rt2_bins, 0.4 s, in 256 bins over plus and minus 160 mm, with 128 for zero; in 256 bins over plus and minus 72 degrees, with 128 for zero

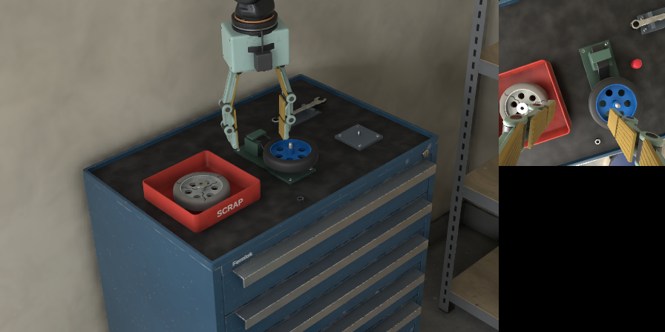R 931 224 123, 0 -1 -100, -43 -90 1, 97. Camera -209 1211 1001, 65 -54 -54, -66 -75 -3

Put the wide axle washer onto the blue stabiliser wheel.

0 145 196 127 128 128 107 191
